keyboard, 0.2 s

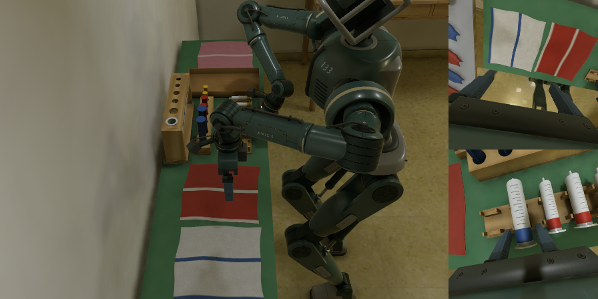R 57 1155 1301, -49 87 0, 2 1 100, 48. L -23 893 817, 0 100 0, 3 0 100, 110. Base. Camera 1195, -3 69 72, 100 4 0

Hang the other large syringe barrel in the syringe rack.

R> x5
